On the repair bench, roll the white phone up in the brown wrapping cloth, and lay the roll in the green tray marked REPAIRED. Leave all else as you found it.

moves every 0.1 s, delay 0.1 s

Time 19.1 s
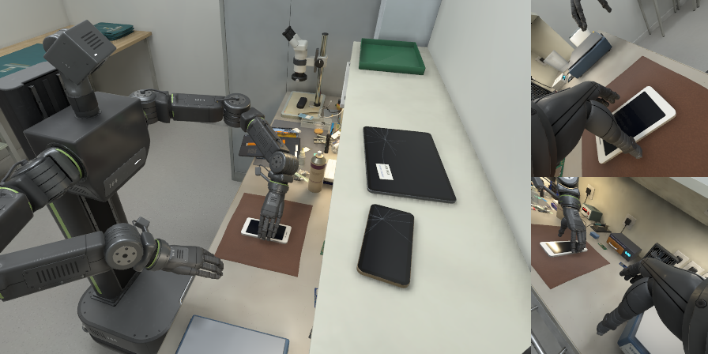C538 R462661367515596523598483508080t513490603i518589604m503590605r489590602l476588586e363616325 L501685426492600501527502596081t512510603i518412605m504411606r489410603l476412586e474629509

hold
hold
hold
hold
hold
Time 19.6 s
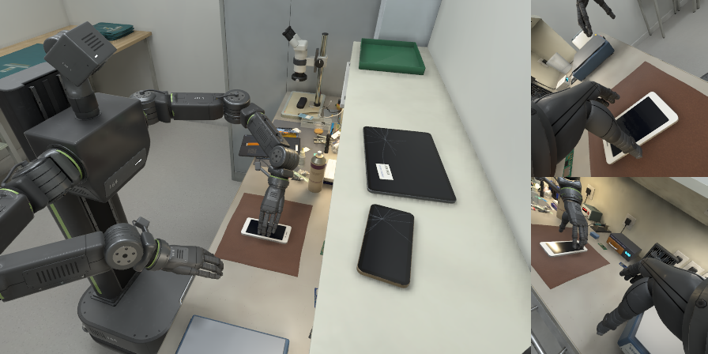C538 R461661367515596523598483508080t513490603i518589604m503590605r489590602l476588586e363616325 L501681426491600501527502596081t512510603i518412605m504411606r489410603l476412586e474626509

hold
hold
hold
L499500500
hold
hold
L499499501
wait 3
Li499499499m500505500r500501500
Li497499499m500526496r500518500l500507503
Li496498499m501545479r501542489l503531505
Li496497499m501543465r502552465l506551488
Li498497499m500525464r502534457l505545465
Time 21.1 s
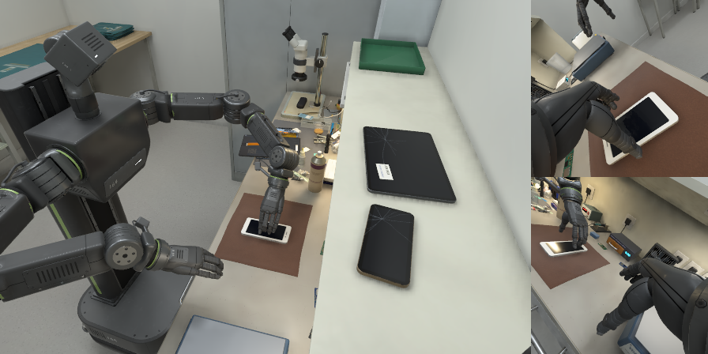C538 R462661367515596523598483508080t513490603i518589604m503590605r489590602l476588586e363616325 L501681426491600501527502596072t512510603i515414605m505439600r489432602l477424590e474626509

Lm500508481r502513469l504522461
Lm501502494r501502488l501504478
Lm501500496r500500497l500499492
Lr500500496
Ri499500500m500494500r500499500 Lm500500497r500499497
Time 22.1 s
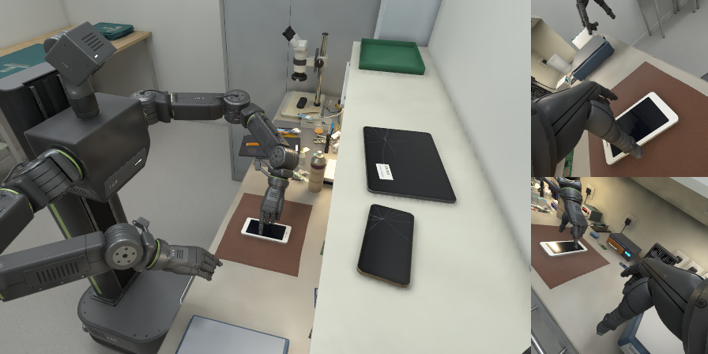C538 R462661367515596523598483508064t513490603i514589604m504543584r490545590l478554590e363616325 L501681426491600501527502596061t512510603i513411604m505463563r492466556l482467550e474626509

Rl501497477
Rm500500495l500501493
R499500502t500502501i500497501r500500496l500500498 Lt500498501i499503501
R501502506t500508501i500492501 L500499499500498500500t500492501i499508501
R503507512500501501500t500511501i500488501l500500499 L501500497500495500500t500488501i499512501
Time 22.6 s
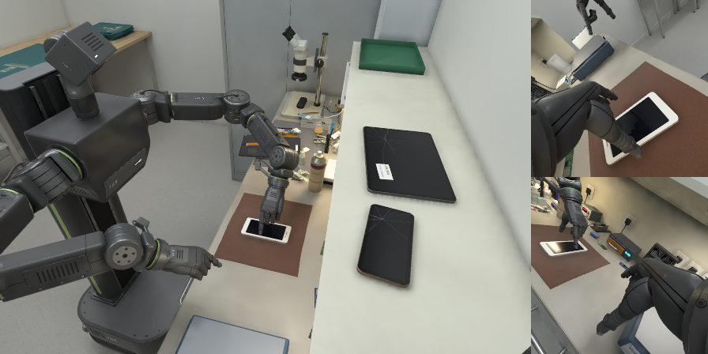C538 R462661367515596523598483508059t513490603i513587605m505537563r491533558l482533551e363616325 L501681426491600501527502596060t512510603i513411604m505463563r492466556l482467550e474626509

R506515524499502503500t500512501i500490500 L502500492500490500500t500489501i500512501
R510523536498503505500 L503500488501485499500i500512500
R513530547498504506500i500494499e553489506 L505500484501480499500t500496499i500512500
R515534554498505506500t500503498i500491499 L506501482501477499500t500496498
R516536558498505506500t500507499i500496500 L507500481500475498500t500493499
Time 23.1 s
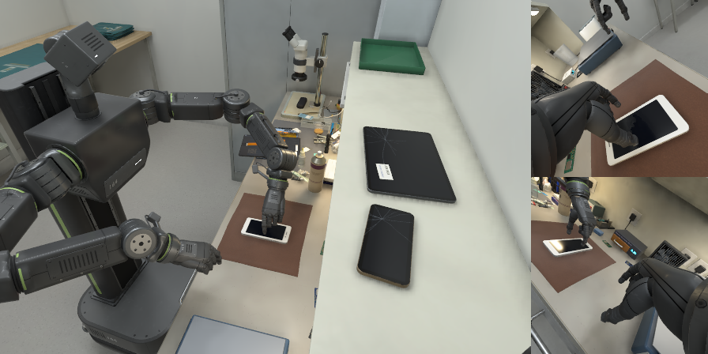C538 R464667376511597521599488505038t513504605i513572606m505537562r491533555l482533550e373614326 L502681422492600501514500599037t513496605i512431605m505463563r492466556l482467550e475625508

R516537559498505506500t500509500i500496500 L506501480500475498500t500491500
R515537555498505506500t500507500i500491499l500500499 L506500480501474498500t500497500i501506499m500500499r500500499
R512536547499505505500t499500500i500498500l501500500 L506500479501474498500i500501500m500500499
R508533532t500501500i500498500l501500500 L506500479501474498500t500499500i500501500m500501500e498477475
R504528518t500502500i500503501 L505500479501474498500t500491499i500506499m500500499r500500499l500500499e496474471
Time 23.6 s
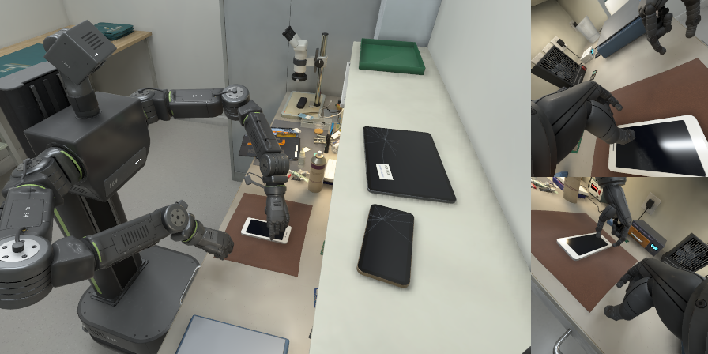C538 R470681397504598517600497499024t513512605i513562605m505537562r491533555l482533550e399616333 L505682414493600500480499598026t513489605i513438605m505463562r492466555l482467550e475619503

R501522507 L505500479501474498500t500498500i500499500m500500501r500500501l500499500e494473467
R499517502500500500500i500501500 L506500479501474498500t500499500r500500501l500500501e493479467
R499511501 L506500480500474498500m500500501l500500501e494487467
L507500480500474498500i500498500e494494468
L507500480500474498500e495502470
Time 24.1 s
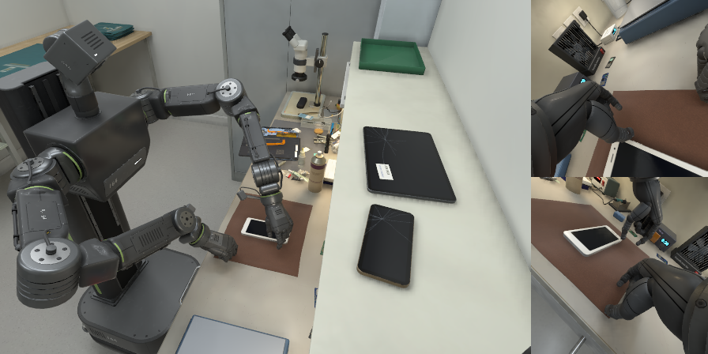C538 R471690401503598517600498498024t513514605i513564606m505537562r491533555l483533550e405621336 L508683406496600500448498585023t513486604i513436605m505464563r492466556l482467550e473610491

L507500479500474498500e495507470
L507500479500474498500e495512471
L507500479500474498500e494515471
L506501479501474499500e492517467
L506502479501474499500e490519465
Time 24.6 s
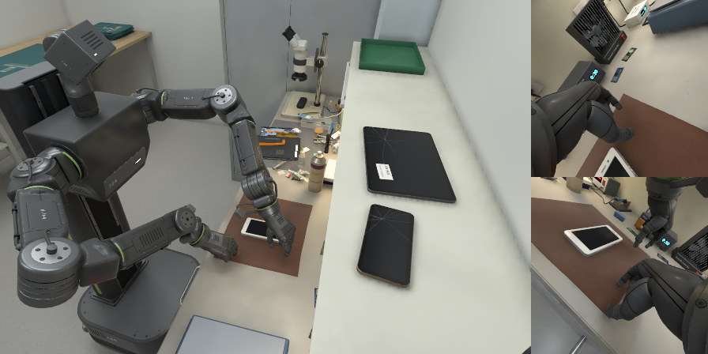C538 R471690401502598517600498498024t513514604i513564605m505537562r491533555l483533550e405621336 L511683398498600499422499563024t513486604i513435605m505464563r492466556l482467550e471611480

L506504480501475499500e488521465
Rt500499500 L505507482501477498500e487524467
L504513488500483498500e491527474
L502518493500490499500e494527484
L501519498e497525492
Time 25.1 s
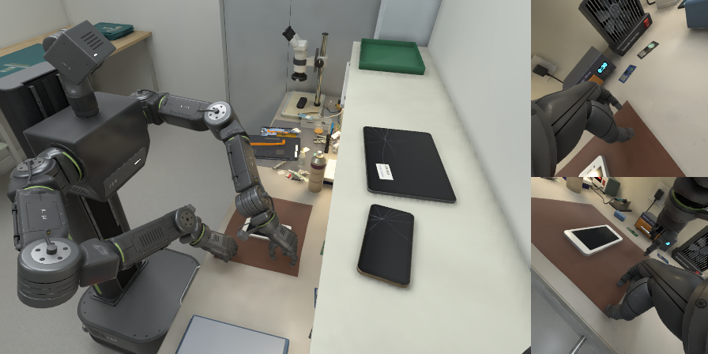C538 R471690401502598517600498498024t513514604i513564605m505537562r491533555l483533550e405621336 L513685390499600500406499535024t513486604i513435605m505464563r492466556l482467550e467619468

L500517500e498520498
L499511501e499513500
L499506501e500510499
Re501499500 Le500506499
R499502500
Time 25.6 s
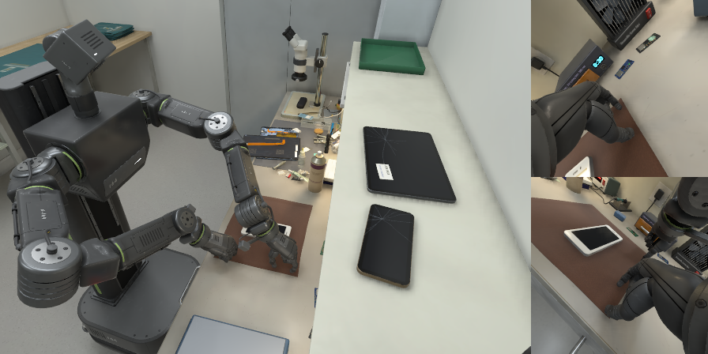C538 R471690401502598517600498498024t513514604i513564605m505537562r491533555l483533550e405621336 L513691389500600500405500532024t513486604i513435605m505464563r492466556l482467550e466626466

L499502501500500500500
hold
Rt499499501 Li500500501
Rt499502501i499497500 Lt500497500i500502500
R500503500t500504500i500495500 L498503501t500495500i500505500
R502504500t500505500i500495500 L498504502
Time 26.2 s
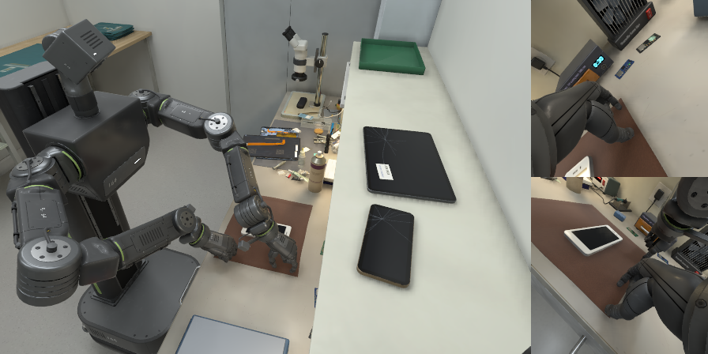C538 R471690401502598517600498498023t513515605i513564605m505537562r491533555l483533550e406620337 L513690389500600500405500532023t512485604i513435605m505464563r492466556l482467550e466627466

R503503499t500505500i500495500 L497504502t500495500i500505500
R504503499i500495500 L497504502t501495500i500505500
R504503499t500506500i500495500 L497504502
R504503499t499506500i500494500 L496504502t500495500i500505500
R504503499t499507500i500494500 L496504502i500505500
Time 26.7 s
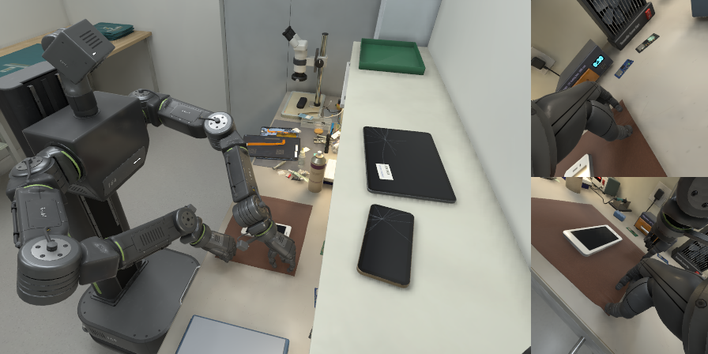C538 R472690401502598517600498498017t514517605i513556606m505537562r491533555l483533550e406620337 L512690390500600500405500532016t512481605i512440605m505464562r492466556l482467550e466626467

R504503499t498507500i500494500 L496504502t500495500i500505500
R504503499t499508499i501494500 L496504502t501495500i501506500
R504503499t499508499i501494500 L496504502t501495500i501506500
R504502499t499508499i501494499 L496504502t501495500i501506500
R503502499i500494499 L496504502t501495500i501506500
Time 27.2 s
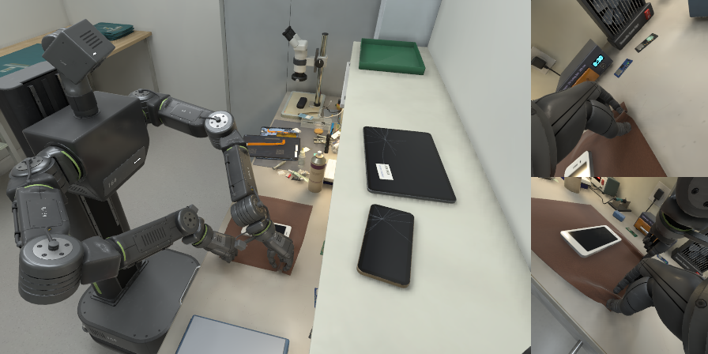C538 R473690401502598518600498498006t514524605i514548606m505537562r491533555l483533550e406620337 L511690390500600500405500531008t512476605i513446606m505464562r492466556l482467550e467626467

R502502499t498504500i500495499 Lt501494500i501506500
R501503500t498504500i500496499 Lt501494500i501506500
Rt498504500i501495499 Lt500493500i500506500
Rt498506500 L499504501t500493499i500506499
Rt499506498i501494498 Lt501492499i501507498
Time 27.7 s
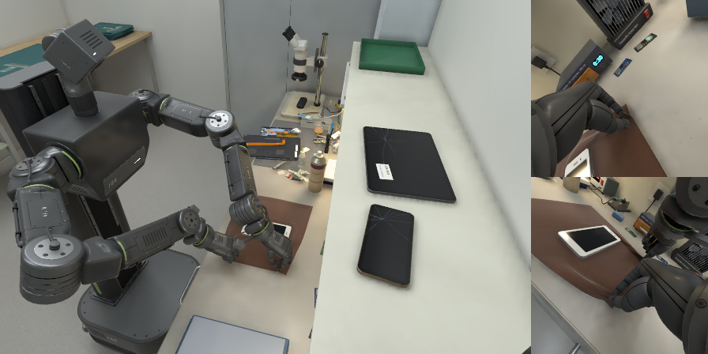C538 R474690400503598518600498498000t514529605i514543605m505537562r491533555l483533550e407620337 L510690390500600500405500532000t512470605i514454606m505464562r492466556l482467550e467626468

Rt500513495i502488495m500500498r500501498l500500498 Lt501493498
Rt500518493i503483492m500500497r500500497 Lt502487496i502512496m500500498r500500498l500500498
Rt500519493 Lt502481493i503518493m500500497l501500498
R500503500i503484492m500500497r500500498l501500498 Lt502480492i503519492r500500497
Rr500500498 Lm500500497l501500498
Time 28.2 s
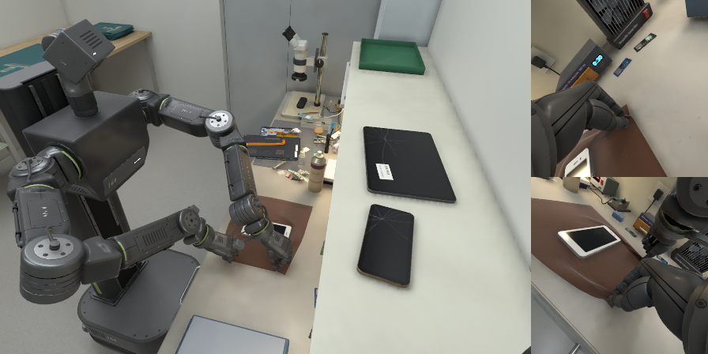C538 R474690400503598518600498498000t514530605i514542605m505537559r492533552l482533548e407620337 L510690390500600500405500532000t512469606i515456606m505464560r492466554l482467549e467626468

Rm500500497r500500498l501500498 Lr500500498
Rr500500498l500500498 Lm500500497r500500498l500500498
R500502500m500500498r500500498 L500503501r500500498l500500498
R500498502m500500498r500500498l500500498 L500498503m500500497r500500498
R500492504m500500498r500501498l500501498 L501492505r500500498l500500498
R501483509m500500498 L503483509m500500498r500500498
R501474515m500501498 L505473515m500499498r500499498l500499498
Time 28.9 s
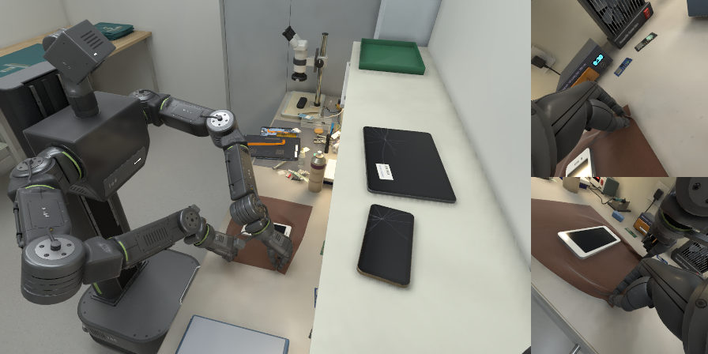C538 R474690401502598518600498498000t514530605i514542605m505537554r492534548l482534544e407620337 L511690391500600500405500532000t513469605i515457606m505463555r492467550l482467545e467625469

R502467524r500501499l500501499 L507465524
R504465532 L510463532
R508468540r500501499 L513467540r499499499l500499499
R511475546r499501499 L514474547e510479544
R512485550e535490534 L514485551
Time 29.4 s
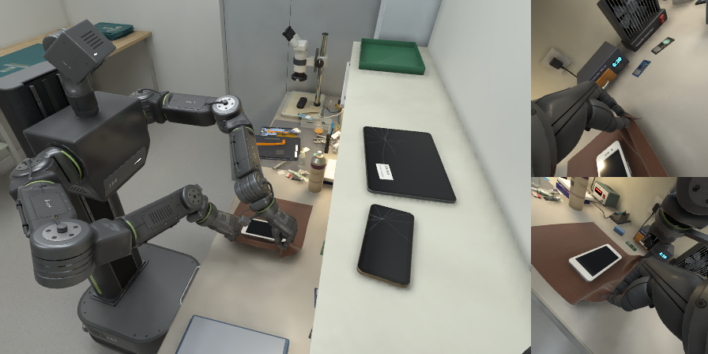C538 R476678411503598517600498498000t514531605i514543605m505538553r492535547l482535543e412614341 L514678401500600500405500532000t513469605i515457606m505463553r492465548l482466543e471618479

R513495552r500501500 L514495554r500499499
R512507551 L513507552
R511517547 L512518548
R509525538 L510525538
R506528527 L507528528
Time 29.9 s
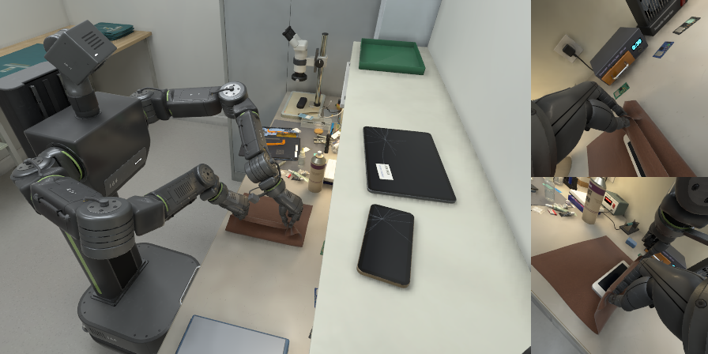C538 R481678430502599517600498498000t514531605i514543605m505538553r492536547l482535543e425613355 L519678420500600500405500532000t513469605i515457606m505463553r492464547l482465543e474614497

R503526517 L505526519
R501521511 L502522512
R500514506 L501514507
hold
R499504501
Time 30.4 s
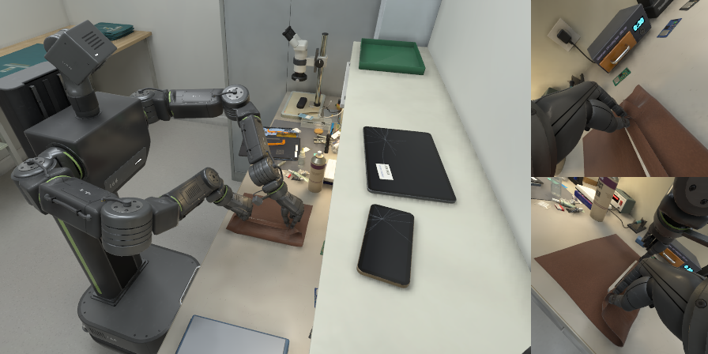C538 R483686436502598517600498498000t514531605i514543605m505538553r492536547l482535543e431619362 L521687426500600500405500532000t512469606i515457606m505463553r492464547l482465543e475619502

hold
hold
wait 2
Rt500515495i503485494m500500501l500500501 L500500501t502483494i501514494r500500501l500500501
R499500501t499502498i500499499m500499504r500498502l501499502 L500499502t501496498i499500499m500501504r500500503l500500502
Rt499488500i499516501m500498507r500498506l501499504 L500499503t501511499i497482501m500500505r500502507l501502506
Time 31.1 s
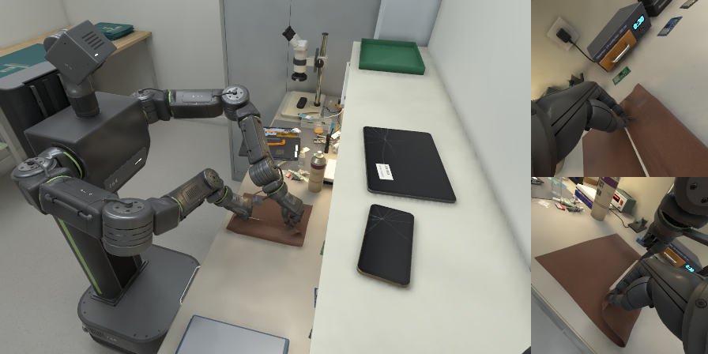C538 R483687436503598517600498498000t514531605i514543605m505538553r492536547l482535543e431620363 L521687427500600500405500532000t512469605i515457606m505463553r492464548l482465543e475620503

R499499503t499483500i499519500m500499506r500499505l501498506 L500499503t501517499i497479499m500502507r500501505l500501504
Rt499484500i499521499m500500505r500500503l500499505 L500499503t501517499i498480499m500500505
R499498503t500492500i500512499m500500503r500500502 L500498503t500509500i499491499m500500504r500500502l500500501
R500496504m500500502 L500497503l500500501
R500492506i500501500r500500502l500500501 L500494504l500500501
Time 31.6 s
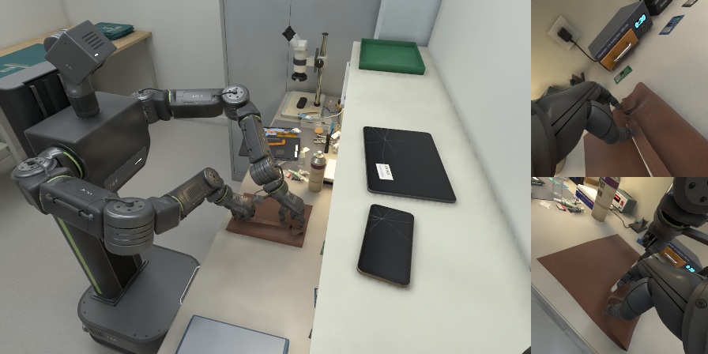C538 R483687437502598517600498498024t513514605i513565605m505536562r492534553l482533549e431620363 L522687428500600500405500532024t513486604i512435605m505464562r492466554l482467548e475620504

R501486511 L502488508i500501500r500500501l500500501
R501483517r500500502 L504483514e499489510
R504485527 L508484523
R506491538 L511488533l501500501
R509498550 L515496546
